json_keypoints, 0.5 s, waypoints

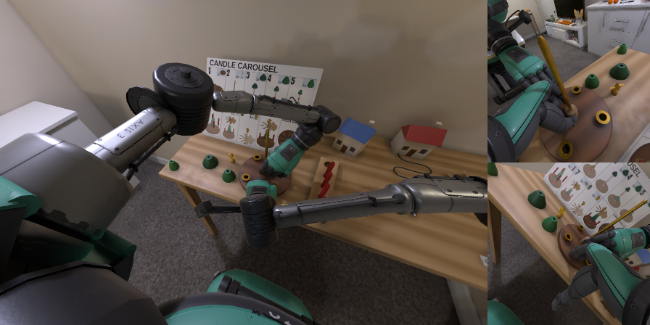R 331 106 30, 3 0 -100, 96 29 3, 96, tips 15 -12 123, 21 106 124, 4 107 125, -13 107 122, -28 104 102. L 461 114 48, 13 39 -91, 95 -32 0, 11, tips 14 -29 124, 15 -65 126, 7 -45 63, -10 -43 56, -22 -41 51. Base. Head 23 42. Camera 137 32 473, 58 29 -76, 38 -92 -6
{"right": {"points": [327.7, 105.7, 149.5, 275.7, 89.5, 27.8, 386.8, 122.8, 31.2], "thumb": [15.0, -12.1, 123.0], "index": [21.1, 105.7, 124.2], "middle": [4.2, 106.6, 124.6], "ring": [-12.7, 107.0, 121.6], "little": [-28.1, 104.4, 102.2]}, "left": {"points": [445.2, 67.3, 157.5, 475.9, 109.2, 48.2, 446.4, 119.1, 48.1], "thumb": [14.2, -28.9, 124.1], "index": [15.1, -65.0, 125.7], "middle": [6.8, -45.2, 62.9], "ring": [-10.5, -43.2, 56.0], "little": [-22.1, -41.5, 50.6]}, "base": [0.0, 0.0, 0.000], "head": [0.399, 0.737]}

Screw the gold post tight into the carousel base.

{"right": {"points": [328.7, 106.2, 143.7, 277.1, 90.2, 23.6, 381.2, 120.3, 23.8], "thumb": [14.9, -12.0, 123.1], "index": [21.1, 105.6, 124.2], "middle": [3.2, 97.7, 127.6], "ring": [-12.8, 107.2, 121.5]}, "left": {"points": [479.8, 70.3, 157.3, 481.6, 122.6, 47.7, 445.7, 109.9, 47.6], "thumb": [14.3, -23.8, 124.1], "index": [14.8, -70.9, 125.9], "middle": [6.8, -44.7, 65.4], "ring": [-10.6, -43.3, 57.5], "little": [-21.8, -41.5, 52.1]}, "base": [0.0, 0.1, 0.000]}
